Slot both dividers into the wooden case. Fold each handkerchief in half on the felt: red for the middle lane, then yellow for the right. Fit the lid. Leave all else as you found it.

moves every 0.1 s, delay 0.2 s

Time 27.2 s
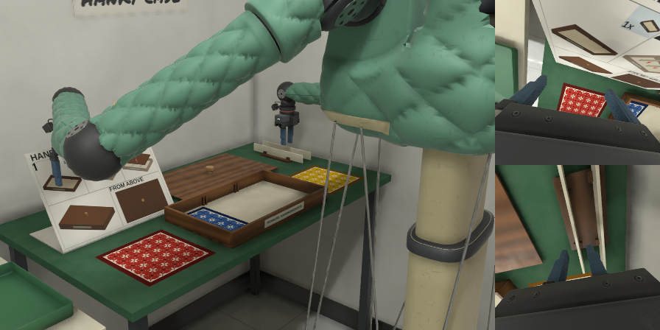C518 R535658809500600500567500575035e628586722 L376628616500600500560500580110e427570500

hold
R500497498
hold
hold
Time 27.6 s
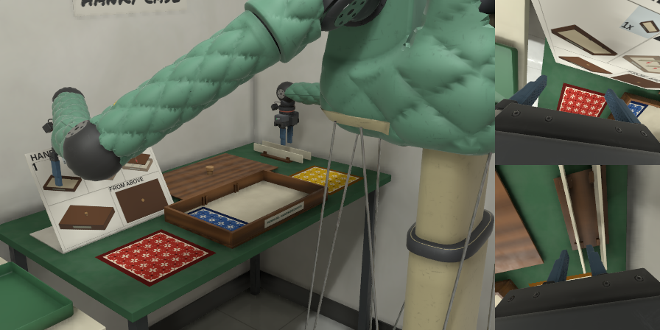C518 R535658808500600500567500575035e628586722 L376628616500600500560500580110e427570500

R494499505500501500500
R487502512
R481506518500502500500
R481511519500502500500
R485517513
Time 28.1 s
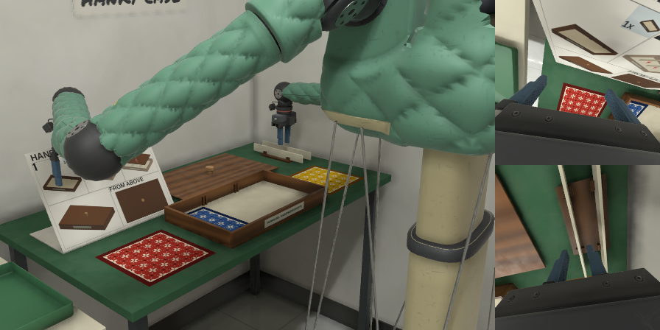C518 R532658811500600500567500574035e623586723 L376627616500600500560500580110e427570500

R492522507
R498522501
R500517499
R501510498
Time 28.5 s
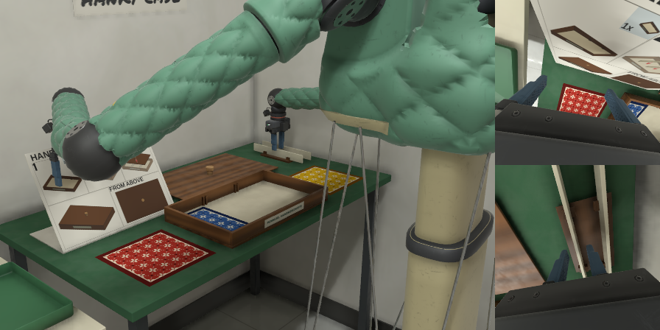C518 R526666817500600499568500573035e610585724 L375628617500600500561500580110e427570500

hold
hold
R501498499500500500466
hold
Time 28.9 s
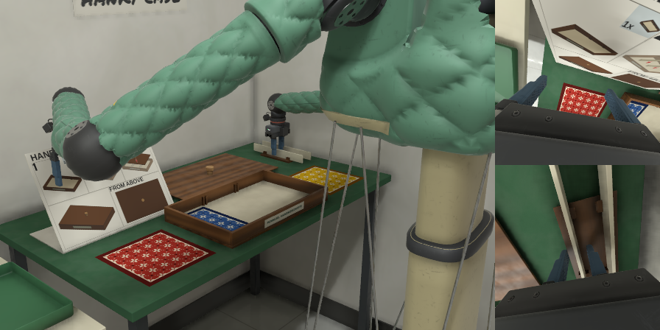C518 R526672817500600500568500573035e607586723 L376628616500600500560500580110e427570499

hold
hold
hold
hold
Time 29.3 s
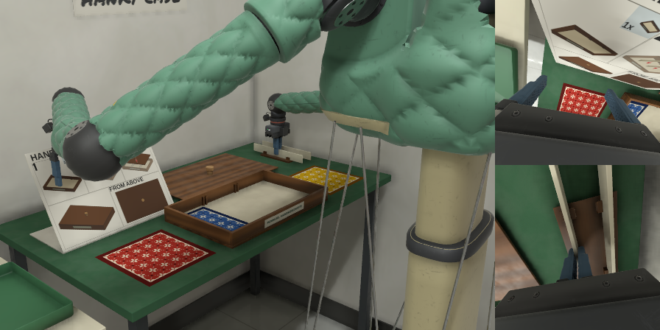C518 R526672817500600500568500573005e607586723 L376628616500600500560500580110e427570500

hold
hold
R501497499
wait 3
R501485498
R500473497
R500462494
R497459487
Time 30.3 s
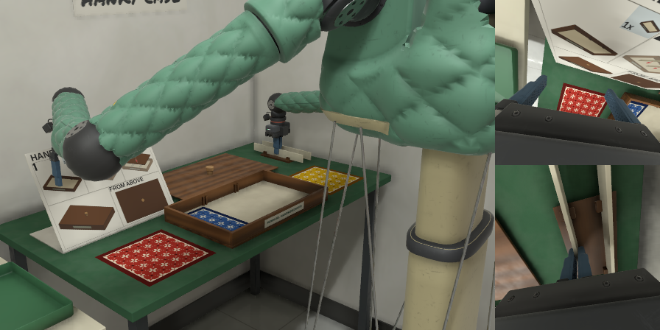C518 R526670817500600500568500573005e608586723 L376628616500600500560500580110e427570500

R494465472
R490478457
R489489447
R488494445
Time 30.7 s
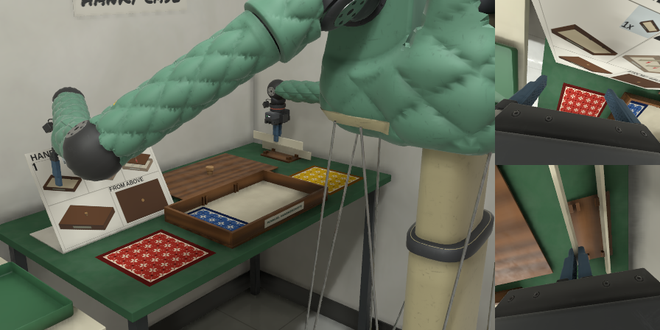C518 R526657814500600500568500573005e616585724 L376628616500600500560500580110e427570499

R487497443
R487496445
R487497443
R488496443499499500500
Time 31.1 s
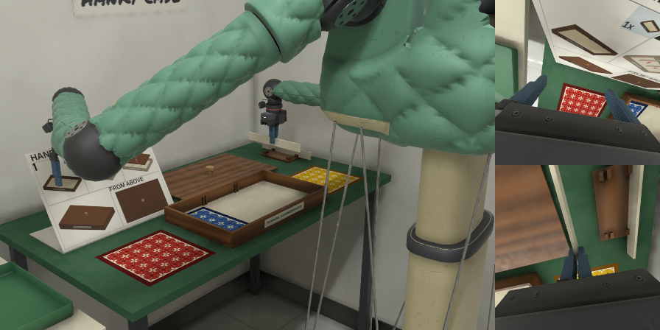C518 R521652793500600500568500573005e625591717 L376628616500600500560500580110e427570500

R488497444e501512487
R487496444
R487497444
R487496445
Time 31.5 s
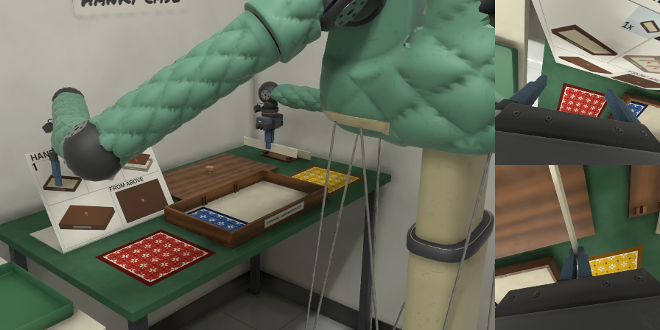C518 R515651768500600500568500574005e629597711 L376628616500600500560500580110e427570500

R488497443500499500500
R488496445
R488496445
R488496444
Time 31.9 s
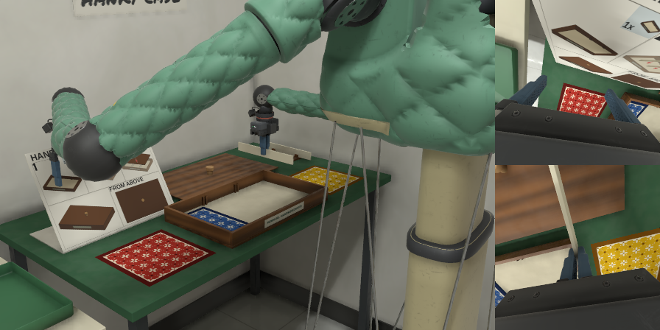C518 R510650746500600500567500574005e631602705 L376628616500600500560500580110e427570500

R488496445
R488497445
R488497444
R489496447
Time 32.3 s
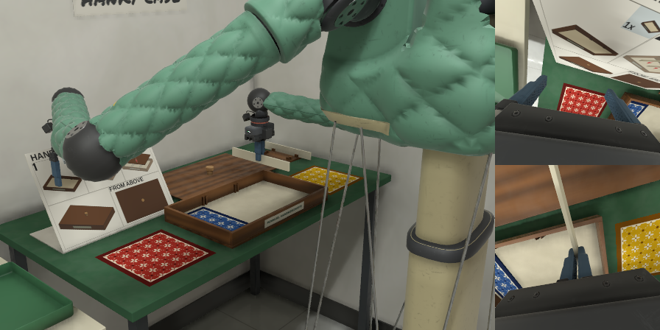C518 R505649723500600500567500574005e629608698 L375628616500600500560500580110e427570500

R488496446499499500500
R488496445
R489497447
R488497445
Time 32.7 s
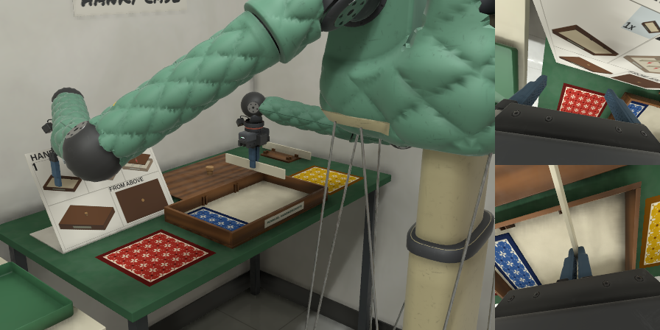C518 R501648703500600500567500574005e625614689 L375628616500600500560500580110e427570500

R489496446
R489496445500499500500
R489497448
R490497452
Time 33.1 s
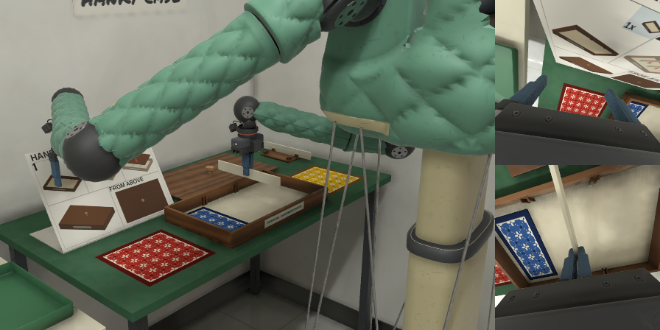C518 R495647678500600500567500575005e619619680 L375628616500600500560500580110e427570500

R492497461
R495497472
R498498485
hold
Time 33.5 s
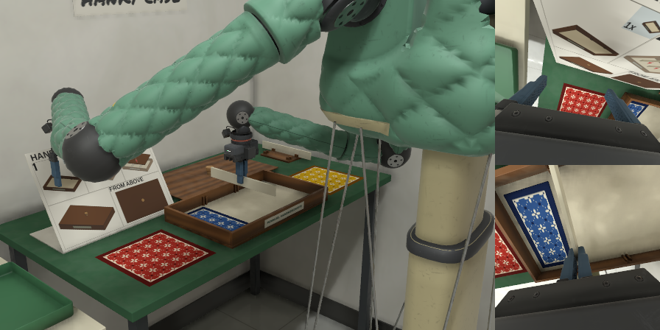C518 R491646658500600500566500575005e612624671 L375628616500600500560500580110e427570500

hold
hold
hold
hold
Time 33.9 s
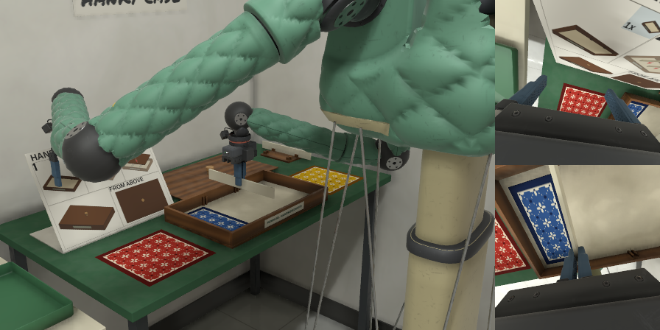C518 R490646654500600500566500575005e611624669 L375628616500600500560500580110e427570500

R502499501
R502500502
hold
hold
hold
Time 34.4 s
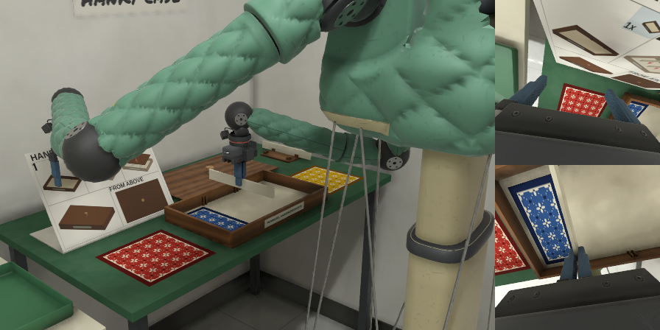C518 R490646655500600500566500575005e611624669 L375628616500600500560500580110e427570500

R499504503
R495511506499500499500
R492517508498500498500
R491519510498499498500
R492516508498499498500
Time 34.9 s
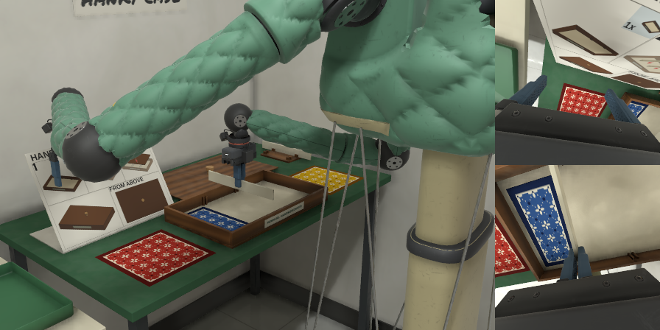C518 R489649656501600499566500575005e611624669 L375628616500600500560500580110e427570500

R494513506
R498512503499500500500
R500512502
R500510502
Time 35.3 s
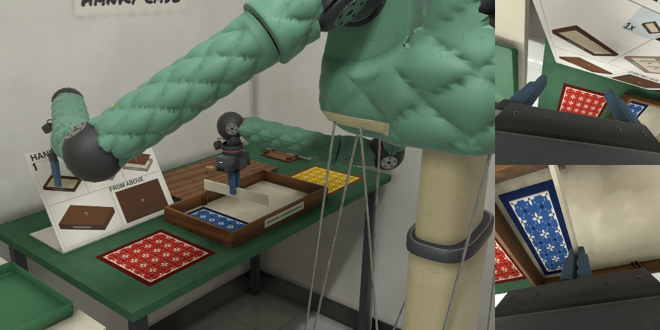C518 R485656659504600497565500576005e607624669 L375628616500600500560500580110e427570500

R498508503
R498507502501500501500
R500509501502500502500
R501511500502500503500
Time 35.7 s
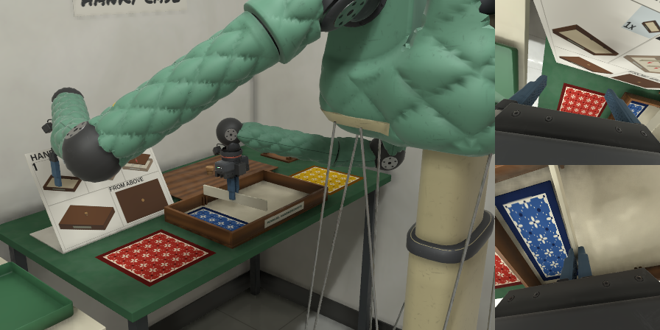C518 R484661660504600496565500576005e607624669 L375628616500600500560500580110e427570500

R502514500502500503500
R502515500502500502500
R502516500501500501500
R501513500
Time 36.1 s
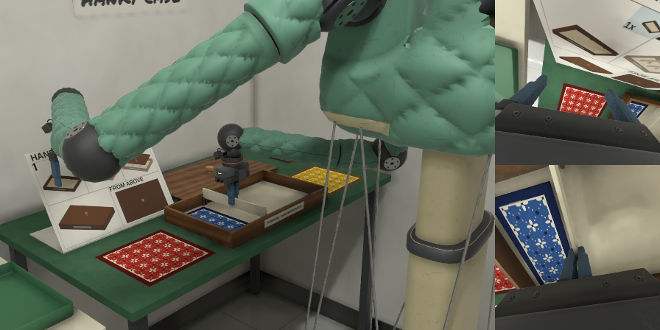C518 R484666660501600499565500576005e610625668 L375628616500600500560500580110e427570500

R502511500
R502505500
hold
hold
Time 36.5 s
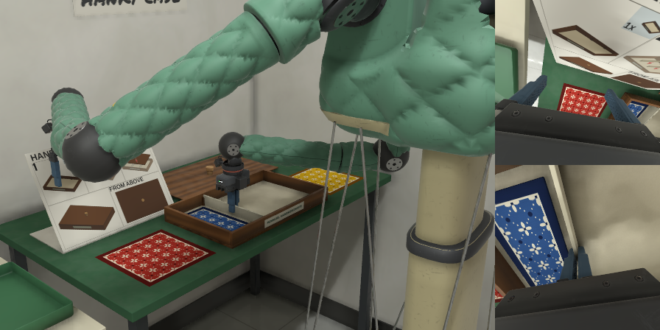C518 R484672660500600500566500576005e611625667 L375628616500600500560500580110e427570500

hold
R502501500500500500529
hold
hold
hold
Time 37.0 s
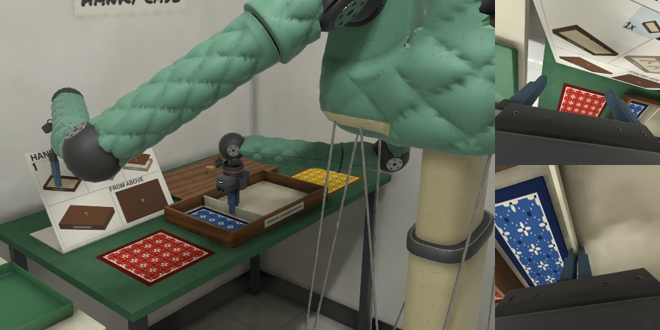C518 R484672660500600500566500576005e611625667 L375628616500600500560500580110e427570500

R501499500
hold
R501492500e494498505
R501480500
R503468503
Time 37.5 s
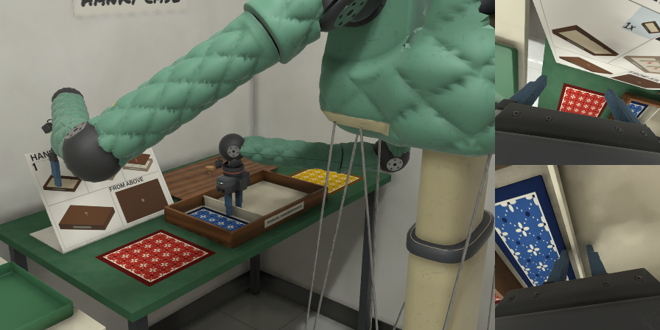C518 R484672660500600500566500576034e611625667 L375628616500600500560500580110e427570500

R507459507
R516462516
R528475528
R536488539500500500500
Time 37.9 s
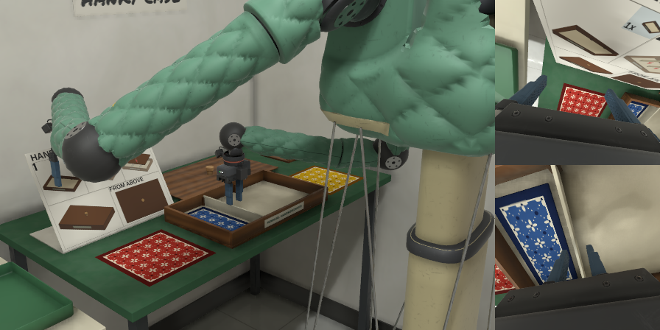C518 R485661661500600500566500576034e611624670 L375628616500600500560500580110e427570500

R538496544
R534499546
R530500550
R524500552
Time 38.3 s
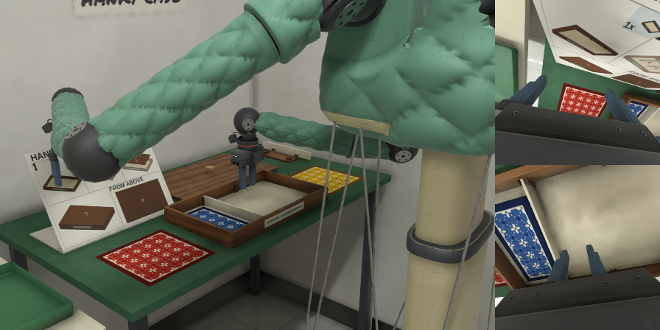C518 R495655673499600500566500576034e622620678 L375628616500600500560500580110e427570500

R522501554
R520500555
R519500554e511483524
R518500554
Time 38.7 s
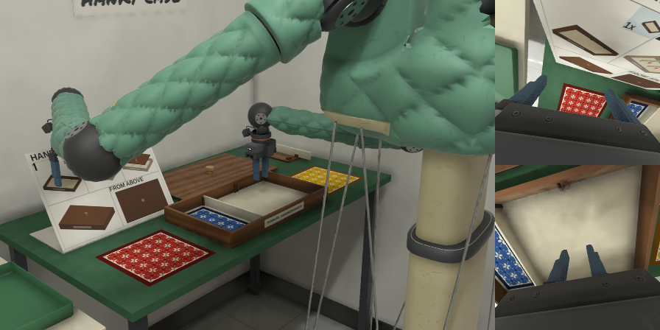C518 R507655697500600500565500576034e633614687 L375628616500600500560500580110e427570500

R519500555501501500500
R518500554
R518499555
R518499555
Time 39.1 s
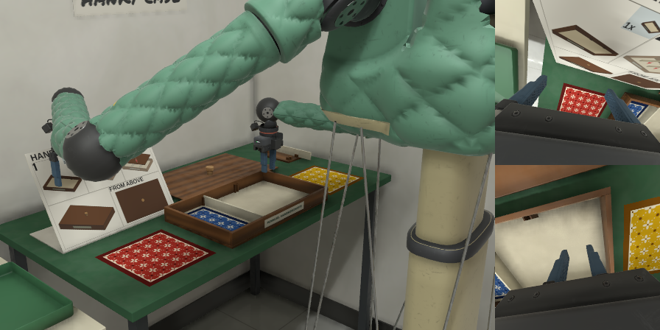C518 R514656719500600500566500575034e639607696 L375628616500600500560500580110e427570500

R518500553
R518500553
R519500554
R518499555
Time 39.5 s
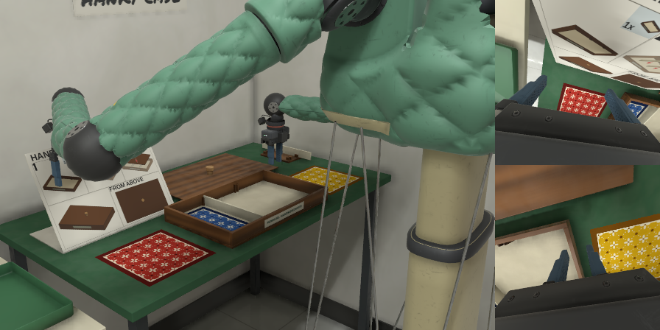C518 R520656739500600500566500575034e643601703 L375628616500600500560500580110e427570500

R517499553
R518499554
R518499553
R518499553
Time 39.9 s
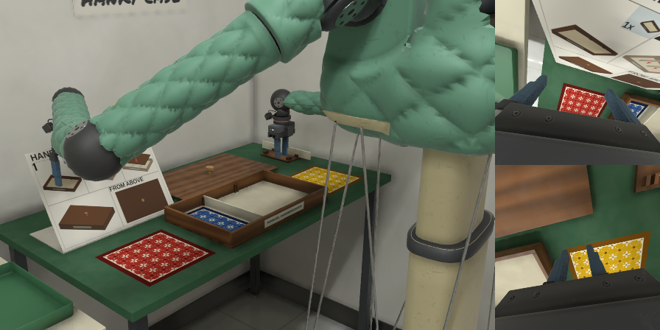C518 R528657764500600500566500575034e643595710 L376628616500600500560500580110e427570500

R518499553
R518499553500501500500
R517499553
R517499553
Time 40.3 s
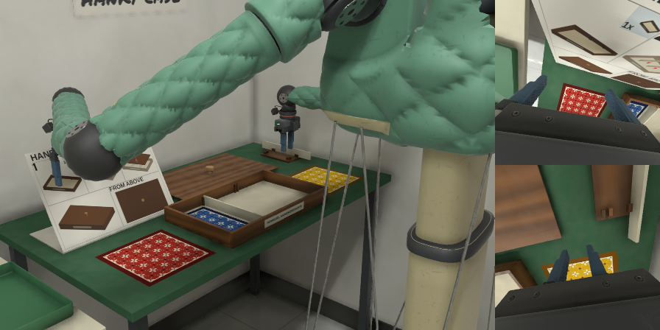C518 R535657787500600500566500575034e641590716 L376628616500600500560500580110e427570500

R517499552
R515498543
R512497534
R507498520
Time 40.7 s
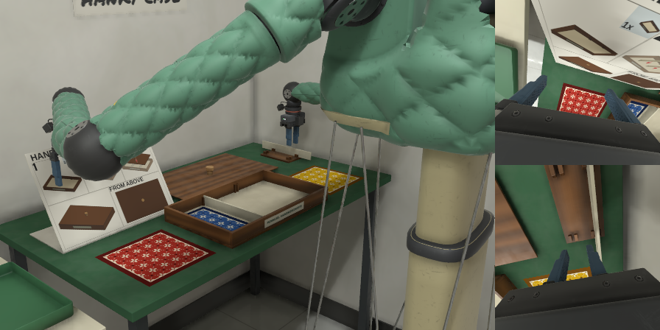C518 R542658809500600499567501575034e633585722 L376628617500600500560500580110e427570500

R503498507
R501498500501500500500
hold
hold
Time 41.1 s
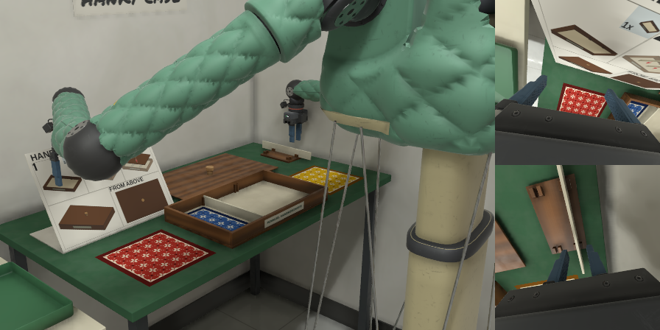C518 R545658819500600499567501575034e629582725 L376628616500600500560500580110e427570500

hold
hold
R499498497
R498497497
hold
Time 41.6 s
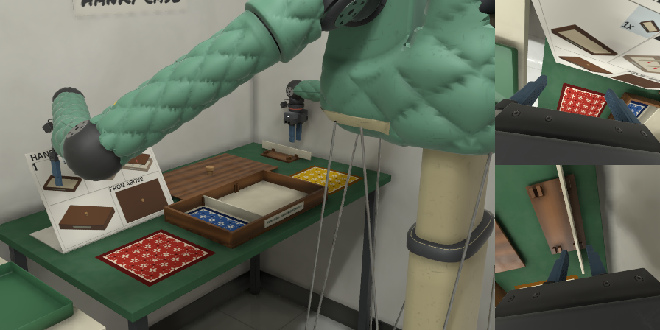C518 R545658819500600500567500574034e629582725 L376628616500600500560500580110e427570500

hold
hold
R494500505
R487503511500501500500
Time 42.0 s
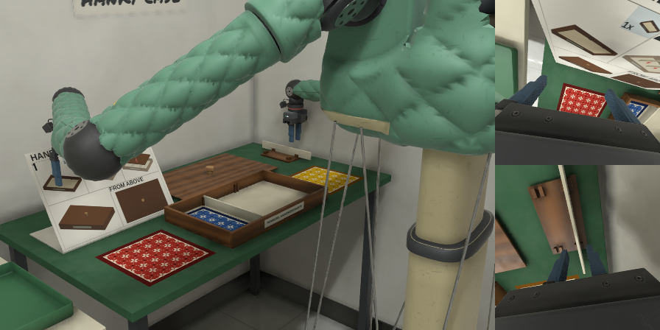C518 R545658819500600500567500574034e629582725 L376628616500600500560500580110e427570500

R481507516
R482511517501502499500
R486517512
R493522507
